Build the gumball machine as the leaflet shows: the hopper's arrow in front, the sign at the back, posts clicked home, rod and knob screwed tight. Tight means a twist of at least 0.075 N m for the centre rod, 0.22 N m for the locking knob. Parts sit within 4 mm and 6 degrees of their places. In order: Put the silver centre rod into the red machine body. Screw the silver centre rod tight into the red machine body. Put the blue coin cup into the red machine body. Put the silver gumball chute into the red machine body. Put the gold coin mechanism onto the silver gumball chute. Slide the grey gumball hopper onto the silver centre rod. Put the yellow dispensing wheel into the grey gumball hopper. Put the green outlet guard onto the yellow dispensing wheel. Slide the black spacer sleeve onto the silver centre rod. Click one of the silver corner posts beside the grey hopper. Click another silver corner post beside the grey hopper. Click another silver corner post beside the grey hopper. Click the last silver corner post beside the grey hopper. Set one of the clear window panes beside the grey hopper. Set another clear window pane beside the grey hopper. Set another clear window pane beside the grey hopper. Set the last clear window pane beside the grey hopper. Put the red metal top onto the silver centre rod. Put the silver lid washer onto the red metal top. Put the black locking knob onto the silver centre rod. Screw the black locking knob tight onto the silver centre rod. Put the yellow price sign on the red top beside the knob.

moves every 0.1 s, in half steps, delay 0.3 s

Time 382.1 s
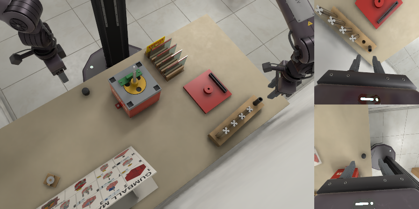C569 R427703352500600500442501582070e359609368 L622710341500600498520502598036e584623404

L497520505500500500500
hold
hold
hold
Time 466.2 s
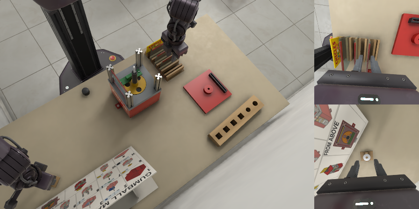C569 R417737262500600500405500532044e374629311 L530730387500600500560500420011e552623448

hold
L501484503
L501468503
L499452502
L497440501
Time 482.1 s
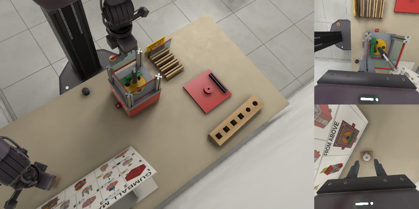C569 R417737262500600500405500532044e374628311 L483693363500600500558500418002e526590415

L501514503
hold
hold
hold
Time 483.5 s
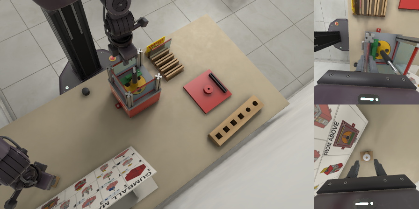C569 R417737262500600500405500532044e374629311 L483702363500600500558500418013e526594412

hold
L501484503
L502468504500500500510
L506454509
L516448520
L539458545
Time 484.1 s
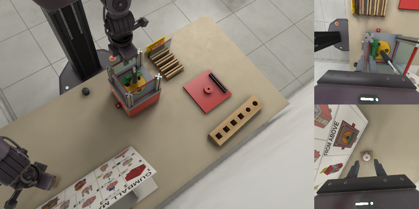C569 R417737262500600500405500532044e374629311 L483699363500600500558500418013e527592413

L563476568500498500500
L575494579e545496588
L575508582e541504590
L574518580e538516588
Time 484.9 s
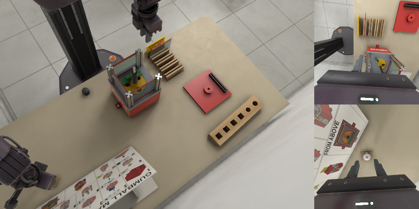C569 R417737262500600500405500532044e374629311 L506692387500600499558500419023e542592448

L533580537e524570526
L517568518e514552500
L503548507e510536492
L499522502
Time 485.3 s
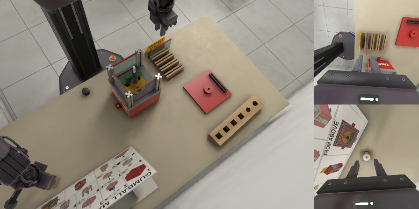C569 R417737262500600500405500532044e374629311 L518706400500600500559500420023e549608461

hold
hold
L501516503e505518496
L501536503e507536493
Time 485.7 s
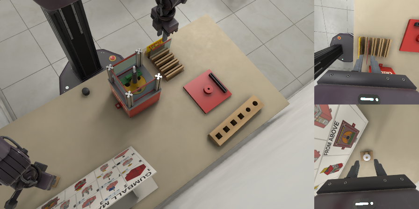C569 R417737262500600500405500532044e374629311 L519715401500600500559500420023e550613460

L501552503e508542491
L501558503e506544487
L499548502e504538491
L499532502e501524491
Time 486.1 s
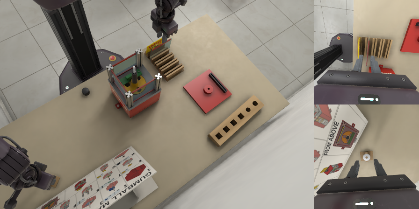C569 R417737262500600500405500532044e374629311 L519720402500600500559500420023e552619459

L499514502e501506491
Re508502498
hold
L499500504500500500477
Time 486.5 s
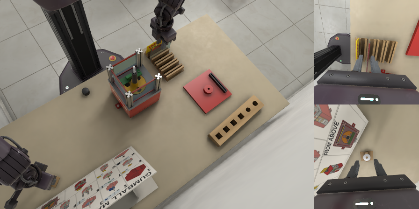C569 R417737262500600500405500532044e374628311 L519730402500600500559500420023e552625457

hold
hold
hold
hold
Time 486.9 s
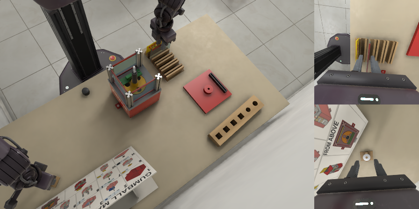C569 R417737262500600500405500532044e374629311 L519730402500600500559500420023e552625458

hold
hold
hold
L499486502
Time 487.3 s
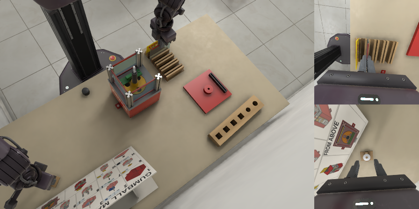C569 R417737262500600500405500532044e374629311 L519730402500600500560500420002e552625458

L499470502
L501452503500498500500
L499438502500492500500
L497420493500474500500e495464504
L494406487500454500500e494456498
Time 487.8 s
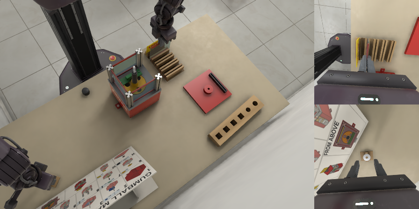C569 R417737262500600500405500532044e374629311 L519724402500600500560500420002e552623460

L489402473500440500500e491440482
L485408461502432501500e484424463
L483416453502428501500e476418453
L481424446500426500500e473428451
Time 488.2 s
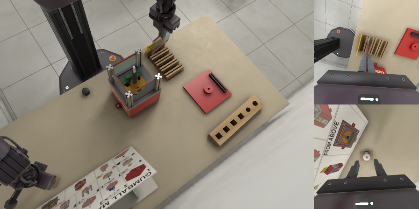C569 R417737262500600500405500532044e374629311 L518704398500600499582499443002e550612460

L478434440500426500500e467434445
L474440435500428500500e467446437
L472442426500428500500e462450434
L473444422498430499500e456456432
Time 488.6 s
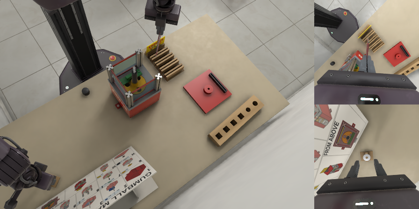C569 R417737262500600500405500532044e374629311 L514687385500600501600500495002e544596449

L471448421498438499500e450456435
L472456426500448500500e453468437
L480480451500468500500e472490452
L489506476
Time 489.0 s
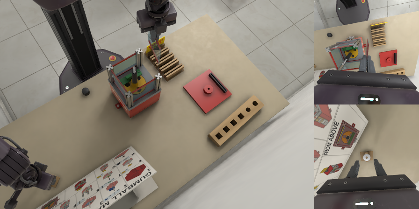C569 R417737262500600500405500532044e374629311 L508675368500600501589500545002e535585435

L500510493
hold
hold
hold
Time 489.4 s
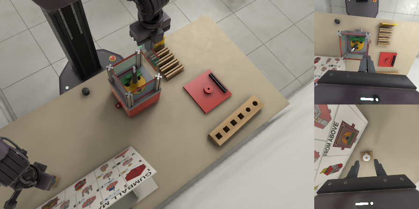C569 R417737262500600500405500532044e374629311 L505674360500600501582499558002e531584428

L498506503
L498512503
hold
L502502504
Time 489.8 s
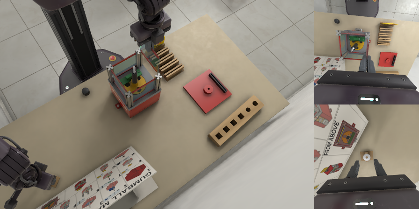C569 R417737262500600500405500532044e374629311 L505674360500600501582499557002e531584428

hold
hold
hold
hold
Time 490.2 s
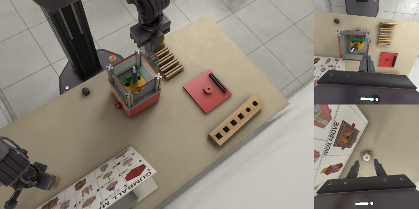C569 R417737262500600500405500532044e374629311 L505675360500600501582499557002e531585427

L501506503
L501512503
L499508504
hold
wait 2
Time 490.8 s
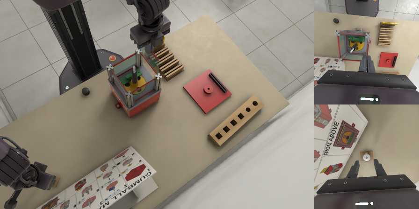C569 R417737262500600500405500532044e374629311 L505677360500600501582499557002e531586427

hold
hold
hold
L501498506
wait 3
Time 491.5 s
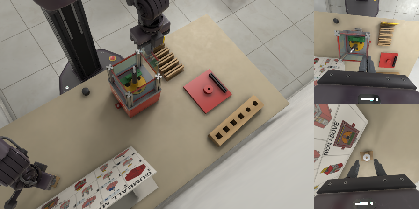C569 R417737262500600500405500532044e374629311 L505677360500600501582499557002e532586427

L499518504
L499540504
L499558504
L499568504
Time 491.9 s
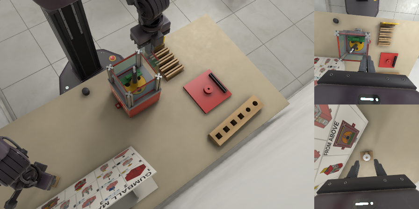C569 R417737262500600500405500532044e374629311 L505679360500600501582499557002e532586427

L501572506499498502500e508534474
L501568506
L499550504
L499532504
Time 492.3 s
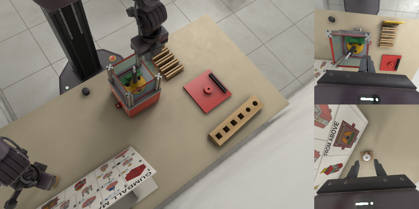C569 R417737262500600500405500532044e374629311 L505693360500600500582500558002e534593423

L501514503
hold
L499500504
hold
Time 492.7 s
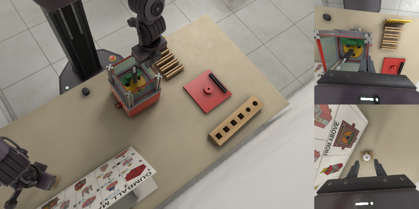C569 R417737262500600500405500532044e374629311 L505701360500600500581500558002e535597420

L501500503500500500511
hold
hold
hold
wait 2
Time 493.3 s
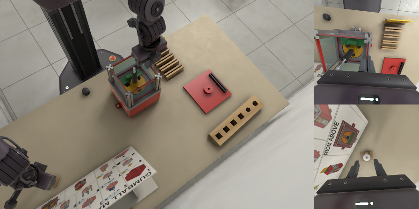C569 R417737262500600500405500532044e374629311 L505701360500600500581500558002e535597420

hold
L499498504
hold
hold
L501484503
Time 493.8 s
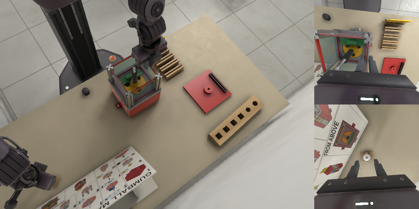C569 R417737262500600500405500532044e374629311 L505701360500600500581500558013e535597420

L501468503500500500540
L504452505500500500540
L514446512500500500540
L543470529500500500540
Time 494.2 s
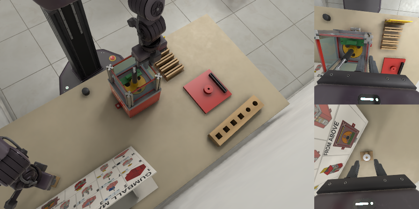C569 R417737262500600500405500532044e374629311 L505699360500600500581500558013e535596421

L573506546500500500540e525500553
L589532547500500500534
L590546538e532536538
L589554526500498500500e534552528
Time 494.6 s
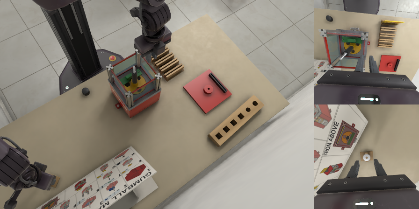C569 R417737262500600500405500532044e374629311 L511692364500600500581500558030e538593431

L588556516e533562519
L589554507e523556508
L589554499e517554497
L590554491499498497500e509548482
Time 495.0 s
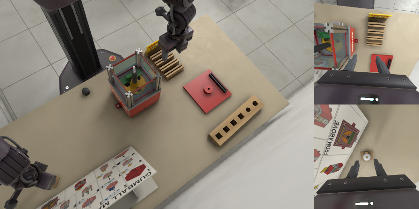C569 R417737262500600500405500532044e374629311 L531702371499600500581500559056e546603438

L589554482e504552472
L585554470e497554457
L582552461e486548438
L574552453
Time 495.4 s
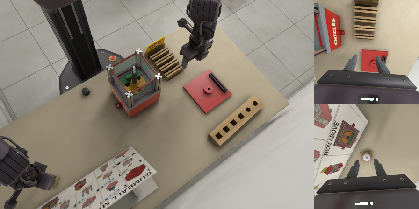C569 R417737262500600500405500532044e374629311 L552715370500600501581500559056e548614436

L563552456e472564423
L536548471
L512540489
L501518498
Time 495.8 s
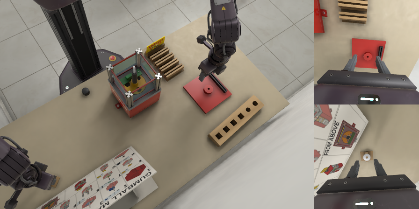C569 R417737262500600500405500532044e374629311 L570727361500600501581499559056e544626422

L498504503
hold
hold
hold
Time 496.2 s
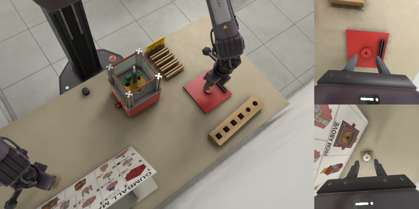C569 R417737262500600500405500532044e373629311 L573734359500600501581499559056e543631419

hold
hold
L498498503
hold
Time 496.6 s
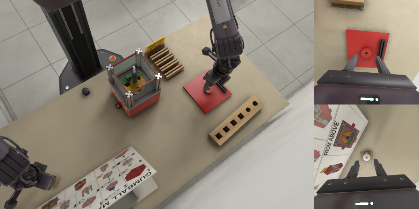C569 R417737262500600500405500532044e374629311 L573734358500600500581499559056e543631419

hold
L499514502499498502500
L498530503
L498546506
L499552504
L499542504
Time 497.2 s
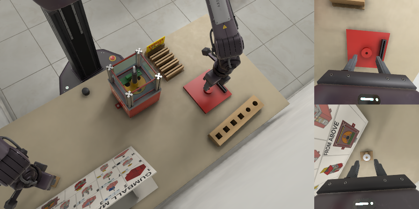C569 R417737262500600500405500532044e373629311 L573737358500600500580500560056e542633418

L498526503
L499512504
hold
hold
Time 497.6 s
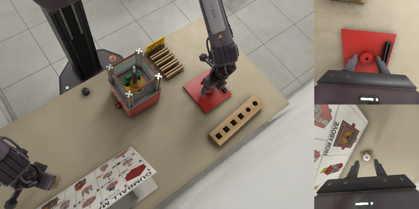C569 R417737262500600500405500532044e374629311 L573746358500600500580500560056e539639415

L498500503500500500460
L498498503500500500460
L497498505500500500460
L499498504500500500460
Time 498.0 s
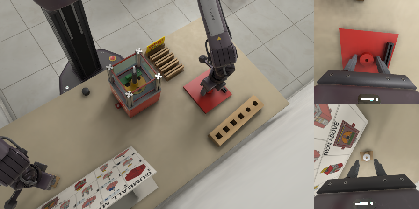C569 R417737262500600500405500532044e373629311 L573747358500600500580500560056e539640415

L499498504500500500460
hold
hold
hold
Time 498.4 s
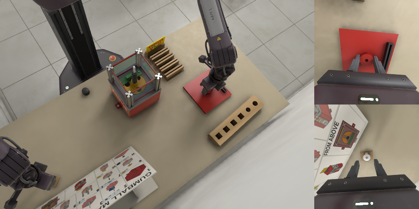C569 R417737262500600500405500532044e374629311 L573748358500600500580500560039e539640415

hold
hold
L498498506
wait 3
L499482504
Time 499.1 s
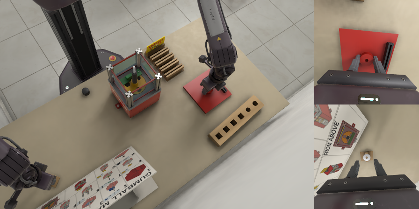C569 R417737262500600500405500532044e373629311 L573748358500600500580500560039e539640415

L499462504
L499436504
L498412506
L498396503
L498394503
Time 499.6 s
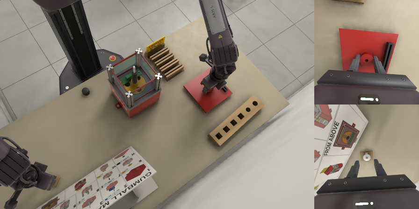C569 R417737262500600500405500532044e373629311 L573742358500600500580500560039e542635418

L496394502500504500500
L494392501500510500500
L484394502500522500500
L472398503500536500500
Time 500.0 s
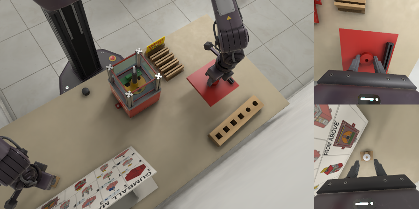C569 R417737262500600500405500532044e373629311 L573720359500600500580500560039e544621424

L452408499500546500500e487440506
L435418497500550500500
L420436497500554500500
L410452495500556500500e479452496
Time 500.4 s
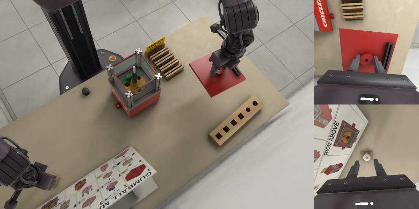C569 R417737262500600500405500532044e373629311 L568697358500600500591500541039e543608428

L404468496502558501500e476458489
L402478495502558501500e478470486
L401484494500556500500e479478484
L401482494500558500500e477478480
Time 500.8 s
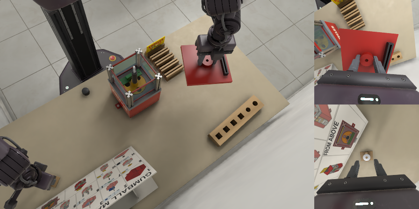C569 R417737262500600500405500532044e374629311 L550685356501600500600499500039e540597429

L400482496500558500500e475480476
L396482493499554502500e473482472
L395484495501552503500e469482467
L397486496502548501500
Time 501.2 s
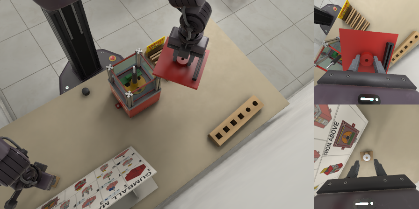C569 R417737262500600500405500532044e374629311 L528681354501600500590499456039e535591426

L398490494500540500500
L407494496499530502500
L436508498499516502500
L470518502
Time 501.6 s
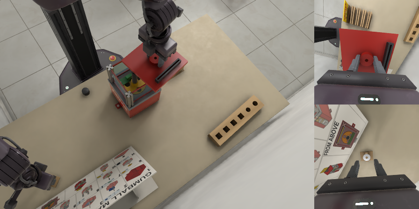C569 R417737262500600500405500532044e374629311 L504678352501600501566500425039e528588419

L492514502
L501504503500500500500
hold
hold
